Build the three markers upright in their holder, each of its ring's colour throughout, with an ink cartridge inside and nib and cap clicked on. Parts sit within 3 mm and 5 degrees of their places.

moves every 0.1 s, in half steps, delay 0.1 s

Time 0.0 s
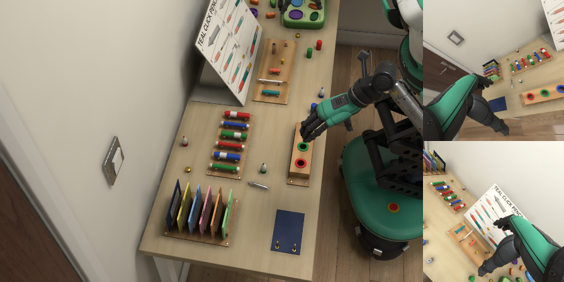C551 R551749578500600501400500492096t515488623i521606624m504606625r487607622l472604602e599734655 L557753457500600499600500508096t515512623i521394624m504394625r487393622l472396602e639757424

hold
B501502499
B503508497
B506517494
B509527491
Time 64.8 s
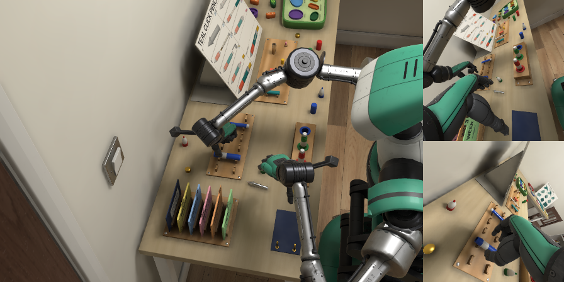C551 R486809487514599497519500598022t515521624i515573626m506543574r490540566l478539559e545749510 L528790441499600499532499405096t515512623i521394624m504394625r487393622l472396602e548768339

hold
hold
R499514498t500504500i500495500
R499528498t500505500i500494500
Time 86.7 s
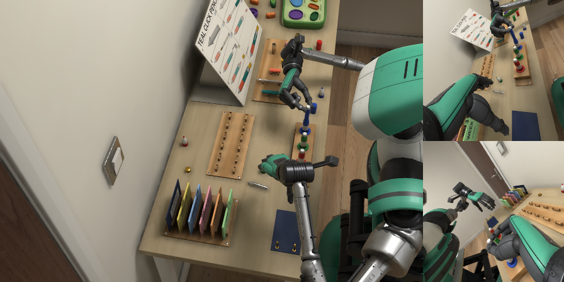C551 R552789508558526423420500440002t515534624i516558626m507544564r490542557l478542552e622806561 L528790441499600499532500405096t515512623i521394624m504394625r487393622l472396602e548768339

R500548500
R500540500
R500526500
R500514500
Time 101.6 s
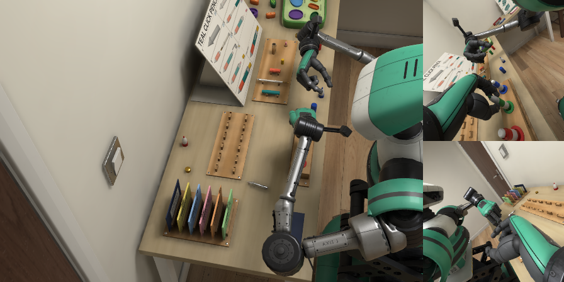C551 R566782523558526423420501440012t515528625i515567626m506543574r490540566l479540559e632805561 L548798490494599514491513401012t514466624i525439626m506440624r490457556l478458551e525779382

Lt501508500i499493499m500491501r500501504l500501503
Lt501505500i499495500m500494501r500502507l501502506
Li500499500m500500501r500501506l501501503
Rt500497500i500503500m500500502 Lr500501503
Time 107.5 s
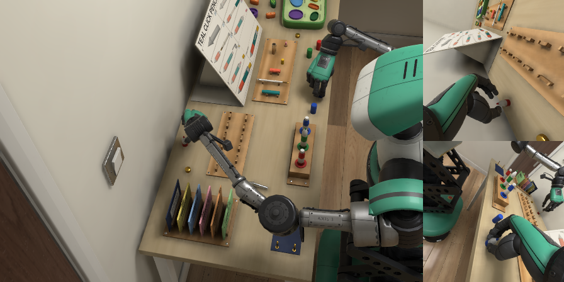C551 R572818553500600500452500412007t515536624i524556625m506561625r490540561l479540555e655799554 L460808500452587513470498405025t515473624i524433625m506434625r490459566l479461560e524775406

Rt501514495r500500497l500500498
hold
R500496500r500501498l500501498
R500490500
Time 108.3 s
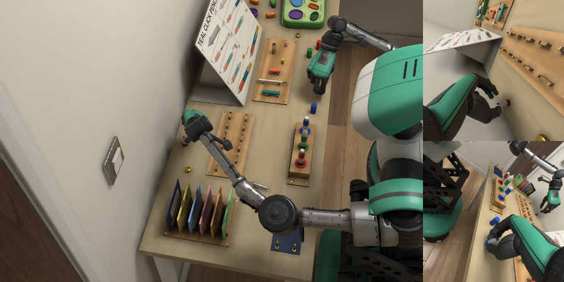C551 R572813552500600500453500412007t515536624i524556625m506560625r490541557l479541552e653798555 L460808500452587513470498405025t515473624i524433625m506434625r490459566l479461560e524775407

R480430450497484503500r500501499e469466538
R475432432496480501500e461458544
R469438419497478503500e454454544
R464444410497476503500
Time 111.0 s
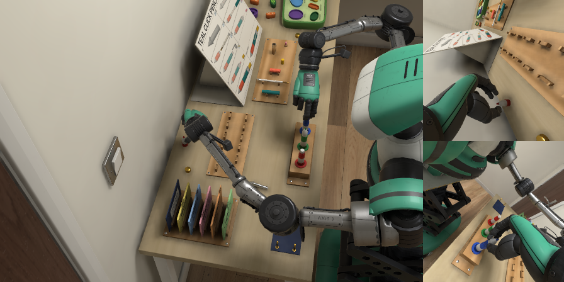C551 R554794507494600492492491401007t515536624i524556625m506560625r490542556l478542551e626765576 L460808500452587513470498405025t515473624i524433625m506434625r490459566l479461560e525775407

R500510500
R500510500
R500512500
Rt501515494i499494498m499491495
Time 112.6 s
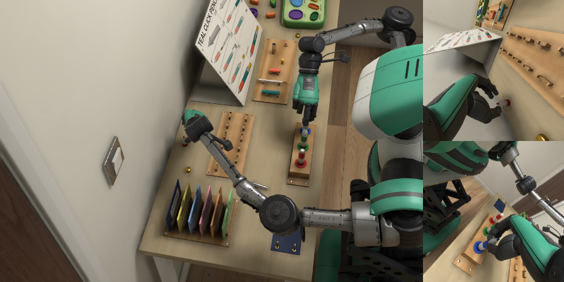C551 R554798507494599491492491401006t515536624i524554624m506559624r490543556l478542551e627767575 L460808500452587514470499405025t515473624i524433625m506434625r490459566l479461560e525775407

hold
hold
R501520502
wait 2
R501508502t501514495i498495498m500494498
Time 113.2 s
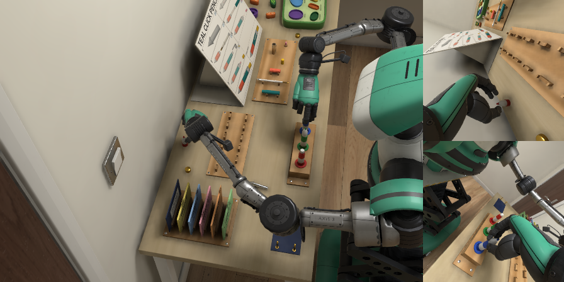C551 R554798507494599491491491401006t515536624i524554625m506559623r490543556l478542551e627767575 L460808500452587514470499405025t515473624i524433625m506434625r490459566l479461560e525775407

R501500502t500502500i500499500m500499500
R500498500t500499500i500501500m500501500
R500498500t500498500i500501500m500501500
Rt500498499i500502499m500502499
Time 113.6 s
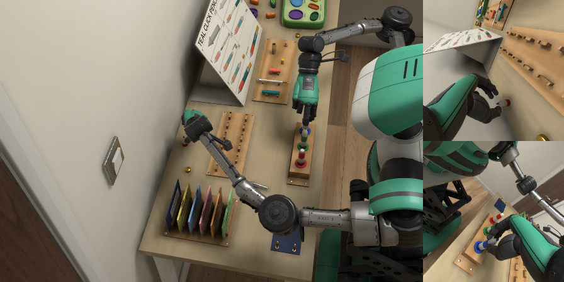C551 R554798507495600492492491401009t515534624i525556625m506561624r490543556l478542551e626767576 L460808500452587513470498405025t515473624i524433625m506434625r490459566l479461560e525775407

Rt500498500i500502500m500502500
Rt500494500i500510500m500507500r500498502l500499501
R500500500m500507501r500499504l500499503
Rm500505501r500498507l501497504
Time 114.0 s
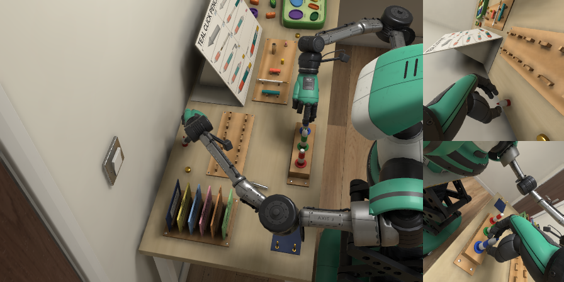C551 R554798507495600492492492401018t515530624i524562625m506565624r490542557l478541551e626766576 L460808500452587513470498405025t515473624i524433625m506434625r490459566l479461560e525775407

Ri499503500r500499506l501499505
R500494500t500494500i499506500m501505500r500500504
R500486500t500494500m501504500r500500502l500500503
R500472500i500505500r500500502 L501500502
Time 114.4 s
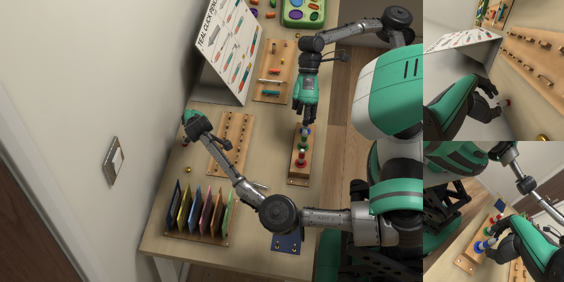C551 R554797507495600492492491401030t515525624i524569625m506571625r490541563l479539557e626766576 L460808500452587513470498405025t515473624i524433625m506434625r490459566l479461560e525775407

R500460500l500500502
R504448505r500500502l500500502 L501500502
R506438515500502500500r500499501 L502500501499500498500
R513440532501506498500
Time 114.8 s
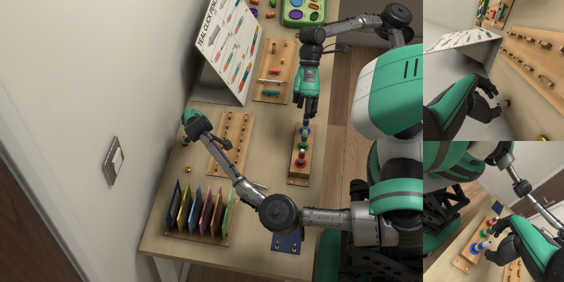C551 R554789508495600492491492401035t515522624i524572625m507572625r490541565l478539559e625764576 L460808500452587513470498404025t515473624i524433625m506434625r490459566l479461560e525775407

R518450549503510495500
R523478566505512495500
R527508575505512495500
R527542573505512495500
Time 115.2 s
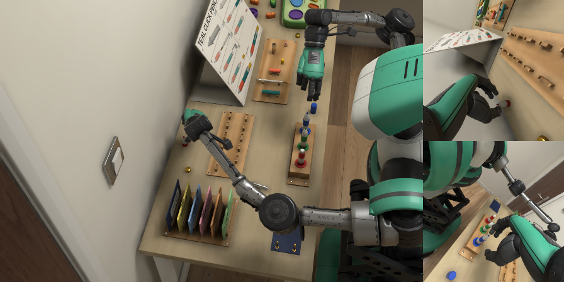C551 R558781519496600494485494401036t515522624i524572625m507572625r490540566l478539560e628769575 L460808500453587513470499405025t515473624i524433625m506434625r490459566l479461560e525775407

R523568566505514495500e544576473
R519586553507514496500e545566469 L500500500
R516592541507512496500e547556468
R512586528505508496500
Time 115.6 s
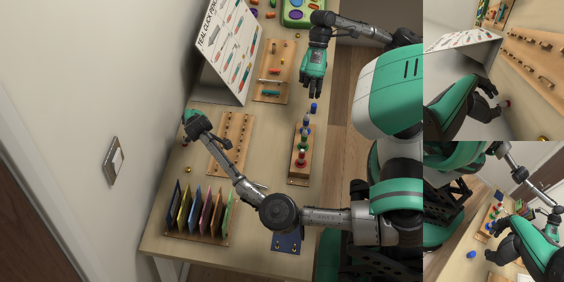C551 R562794531499600497475497403036t515522624i524572625m507572625r490540566l478539560e636784570 L460809500453587513470498405025t515473624i524433625m506434625r490459566l479461560e525775407

R507570519503506497500
R505548509503504497500
R501530504
R500514500
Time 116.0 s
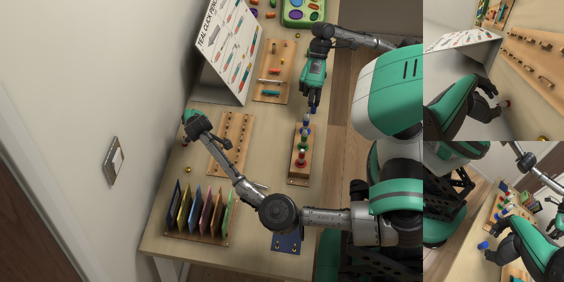C551 R564807535501600499472500404036t515522624i524572625m507572625r490540566l478539560e642791565 L460808500453587513470498405025t515473624i524433625m506434625r490459566l479461560e524775407

hold
hold
hold
R500514500501500502500t500504500i500497500m500496500
R500528500i500496500
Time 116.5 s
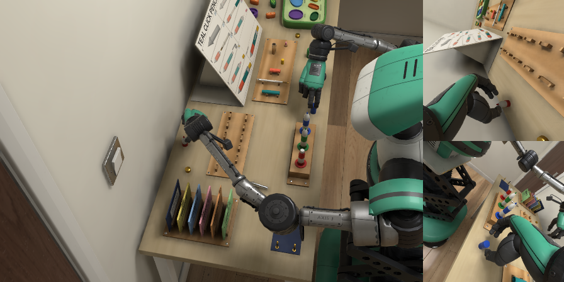C551 R564809535501600500472500404036t515522624i524572625m507572625r490540566l478539560e643792565 L460809500453587513470498404025t515473624i524433625m506434625r490459566l479461560e525775407

R500534500t500504500m500496500
R502528499t500503500i500496500m500496500
R502520499t500503500i500496500m500496500
R500512500t500503500i500496500m500496500
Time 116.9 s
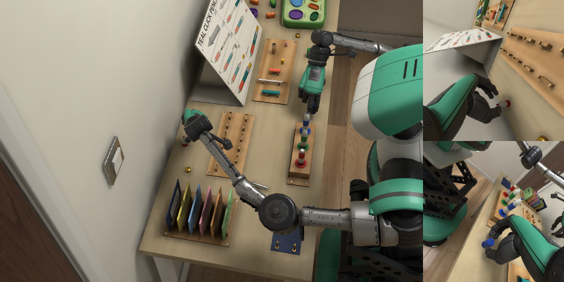C551 R564815535500600500472500404026t515526624i524567625m507567625r490540566l478539560e645794563 L460809500453587513470498405025t515473624i524433625m506434625r490459566l479461560e525775407

Rt500503500i500496500m500496500
Rt500503500i500496500m500496500
Rt500504500i500496500m500496500
Ri500496500m500496500
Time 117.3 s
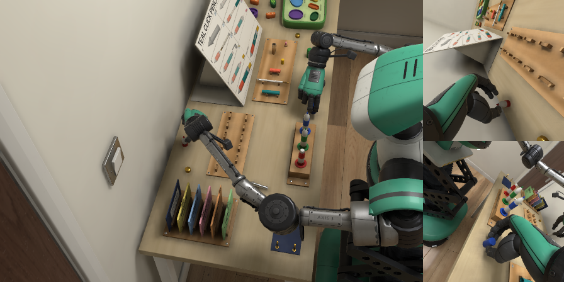C551 R563816535500600500472500404017t515530624i524562625m507562625r490540566l478539560e645794563 L460809500453587513470498405025t515473624i524433625m506434625r490459566l479461560e525775407

Rt500504500i500496500m500496500
Rt500499500i500495500m499500500
Rt500504499i500499499m499499499
Rt501512496i499497498m499496497r500501498l501500498
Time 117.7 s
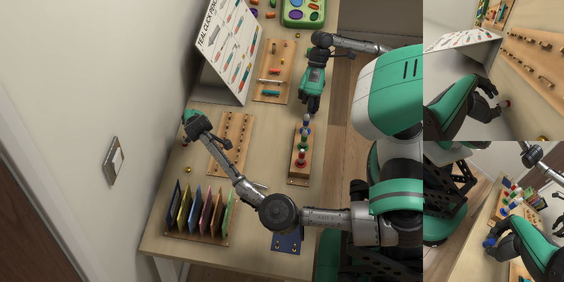C551 R563816535500600500472500404014t515530625i524559626m506560625r490540566l478539560e645794563 L460809500453587513470498405025t515473624i524433625m506434625r490459566l479461560e525775407

Rt502518494i499495497m500493497r500500497
Rt501513496i499495498m500495498l501500497
Rt501511497i499494498r500500497l501500497
R500496500m500494498r500500497
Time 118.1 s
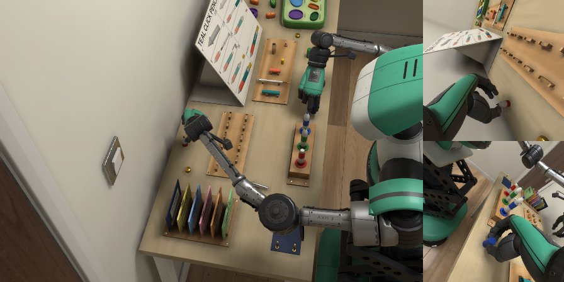C551 R563816535500600500472500404011t515533624i524560625m506559625r490540563l479539557e645794563 L460809500453587513470498405025t515473624i524433625m506434625r490459566l479461560e525775407

R500488500t501511497r500500497l500500498
R500474500t501512496i498493498r500500497l500500498
R499460496500498500500l500500498
R497442488498494501500t501513496m500494497r500501497l500501498
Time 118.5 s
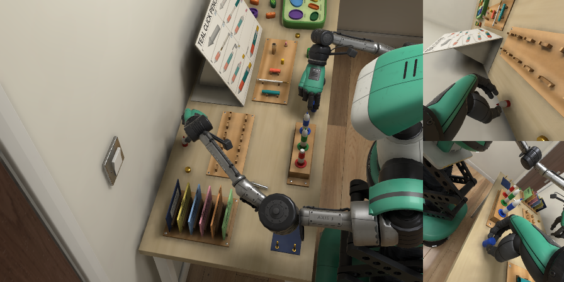C551 R563813535500600500472500404011t515533624i524560625m506559625r491540560l479539554e644794563 L460809500453587513470498405025t515473624i524433625m506434625r490459566l479461560e525775407

R492426479498486501500m500493497l500501498
R489414468498480501500r499501498e451438541
R483410455498474501500t501515495i499492497m499492497r499501499l500501499e444414545
R477414442496472501500t502516495l500501499
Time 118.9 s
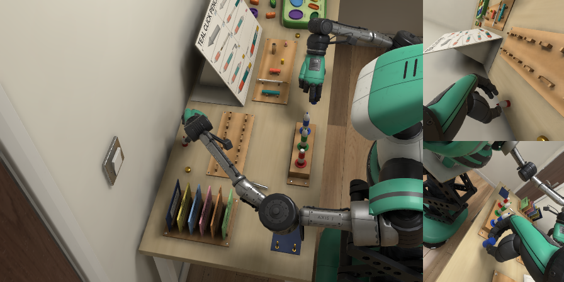C551 R562797530500600499482499402011t515533624i523560625m507559625r490541557l479540552e637786569 L460809500453587513470498404025t515473624i524433625m506434625r490459566l479461560e525775407

R474420430496470499500r500502499
R473434427496472499500l500501499
R473452427496474501500
R476474436496478501500
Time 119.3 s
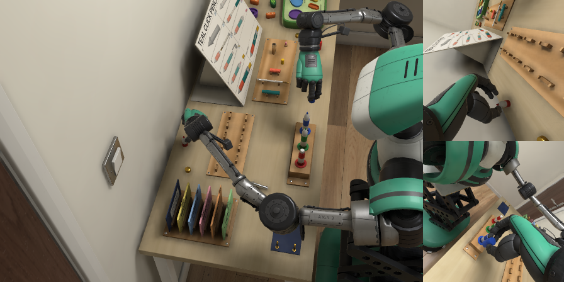C551 R557783516501600497502497400011t516533624i524560625m506559625r490543556l478542551e625763576 L460809500453587513470498405025t515473624i524433625m506434625r490459566l479461560e525775407

R482490451496484501500
R487504470498492501500
R494510487498496501500
R499508496
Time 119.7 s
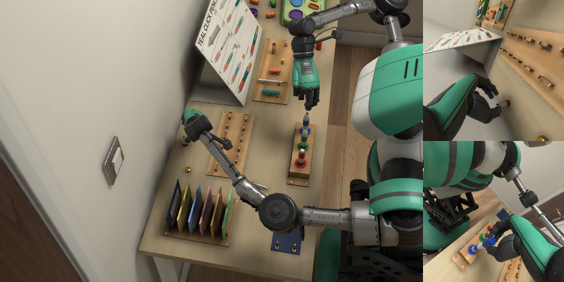C551 R553781508501600496511496401011t516533624i524560625m506559625r490543556l478542551e617747575 L460809500453587513470498405025t515473624i524433625m506434625r490459566l479461560e525775407

R500504500
hold
hold
hold
R502506499500500506500
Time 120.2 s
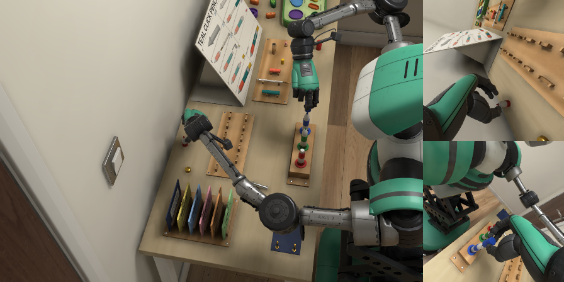C551 R553782507501600496512496401011t516533624i524560625m506559625r490543556l478542551e617747575 L460809500453587513470498405025t515473624i524433625m506434625r490459566l479461560e525775407

R504514499501500510500
R504522499500500508500
R502528499
R500532500
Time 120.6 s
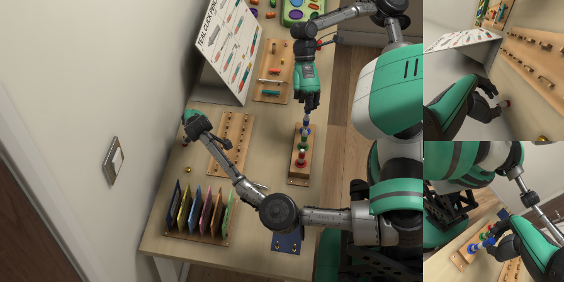C551 R553784507496600496512496401011t516533624i524560625m506559625r490543556l478542551e619750575 L460809500453587513470498405025t515473624i524433625m506434625r490459566l479461560e525775407

R500530500
R500524500t500516495m500492496
R500516500
R500508500
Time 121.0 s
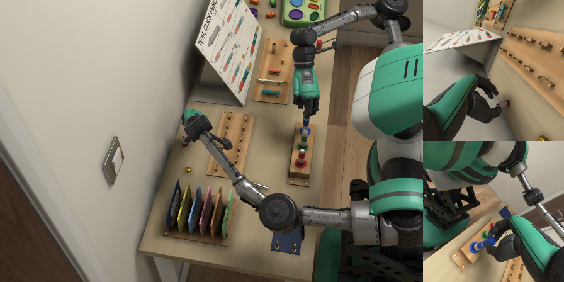C551 R553790507496600496512496401011t516533624i524560625m506559625r490543556l478542551e619752576 L460809500453587513470498405025t515473624i524433625m506434625r490459566l479461560e525775407

hold
hold
R502500499t502519493i498491497m500491495
R502506499t502523491i498489496m499489494
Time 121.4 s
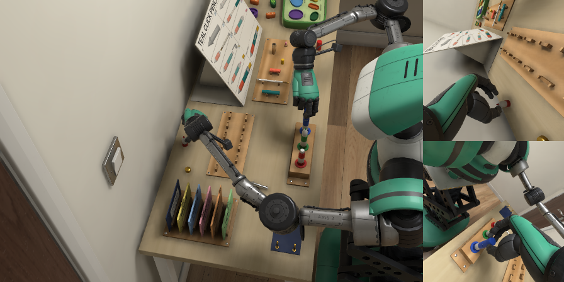C551 R553791507496600496512496401011t515533624i524559625m506559625r490543556l478542551e619753576 L460809500453587513470498405025t515473624i524433625m506434625r490459566l479461560e525775407

R500510500t502524490
R500514500
R500516500t502523491i498488496
R500516500
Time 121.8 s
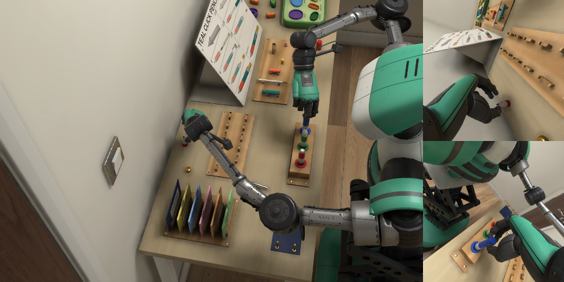C551 R553793507496600495512496401009t515534623i524560625m505558624r490543556l478542551e619753576 L460808500453587513470498405025t515473624i524433625m506434625r490459566l479461560e525775407

hold
R501516502
R500516500
hold
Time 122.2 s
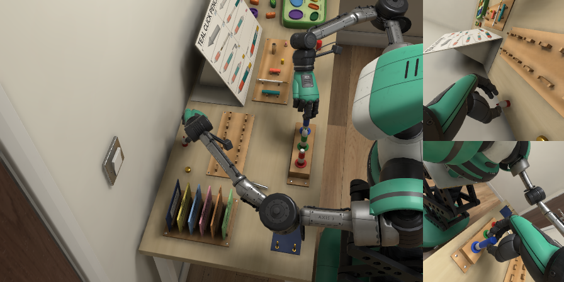C551 R553793507496600495512496401009t515535623i525560625m505558623r490543556l478542551e619753576 L460809500453587513470499405025t515473624i524433625m506434625r490459566l479461560e525775408

R501514502
R499514502
hold
Ri497487495m501491497
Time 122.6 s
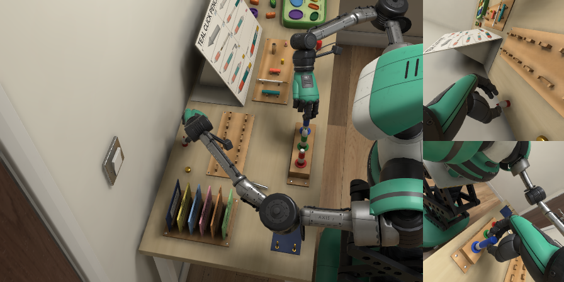C551 R553794507496600495512496401009t515535623i525560625m505557623r490543556l478542551e619754576 L460809500453587513470499405025t515473624i524433625m506434625r490459566l479461560e525775407

hold
hold
R501506502t501512497i498493498m500495499
R501500502t499500500i499500500m499500500
R501500502t500499500i500501500m499501500
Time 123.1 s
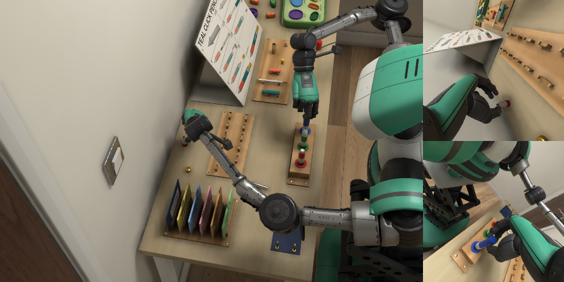C551 R553793507496600495512496401010t515534624i525560625m506557624r490543556l478542551e619753576 L460809500453587513470499405025t515473624i524433625m506434625r490459566l479461560e525775407

R500500500t500499499i500502500m500502499
Rt500499500i500502500m500502500
Rt500498500i500503500m500503500
Rt500494500i499506500m500507501r500500503l500499503
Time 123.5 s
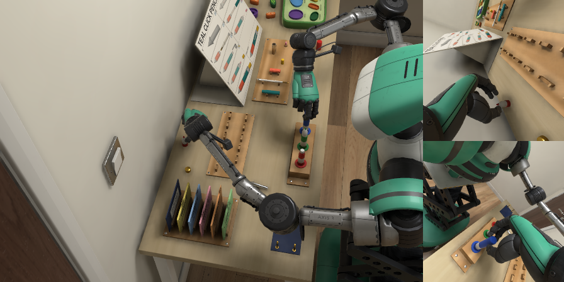C551 R553793507496600496512496401014t515532623i525563625m505560623r490543556l478542551e619753576 L460808500453587513470498405025t515473624i524433625m506434625r490459566l479461560e525775407

Rt500495500i499505500m501508501r500499504
Ri499503500m501505501r500497505l501498506
Rt500498501i500501500m501503501r500498506l500499503
R502494499t500495501i500504500m501505501r500500504l500500503
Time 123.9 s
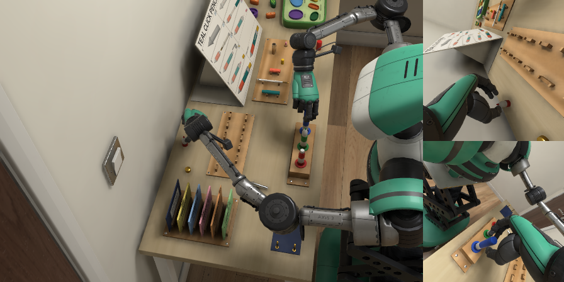C551 R553793507496600496512496401026t515527624i524568625m506567624r490541561l478540555e619753576 L460808500453587513470498405025t515473624i524433625m506434625r490459566l479461560e525775407

R502486499t500495501r500501503l500500502
R501474504t500496500r500500502
R501460510 L502500499501500502500
R505450526500502500500i500501500l501500501
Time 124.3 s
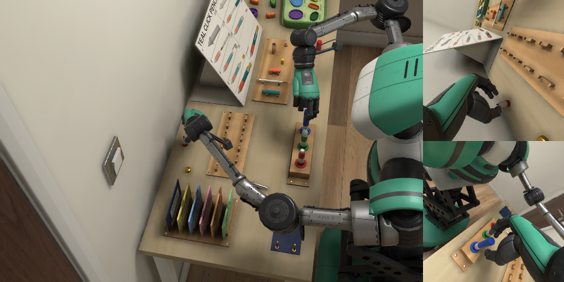C551 R553790508496600496512496401035t515522624i524572625m507572625r490541565l478540558e619753576 L460809500453587513470498405025t515473624i524433625m506434625r490459566l479461560e525775407

R508446543500504500500r500500501
R511452570499504498500
R513460592501506498500l500499501 L500500500
R516472608501506498500
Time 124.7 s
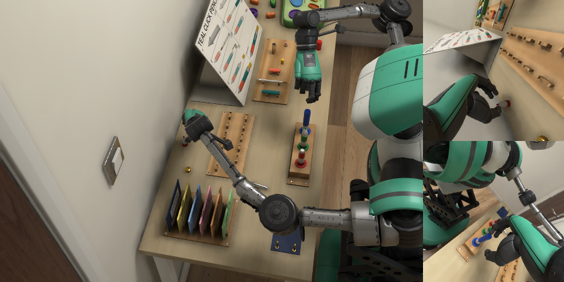C551 R555780518496600495510496401036t515521624i524572625m507572625r490541566l479540559e622756576 L460809500452587513470498405025t515473624i524433625m506434625r490459566l479461560e525775407

R517482614503506497500
R516492616503506497500
R517500618503508497500
R517510618503508497500
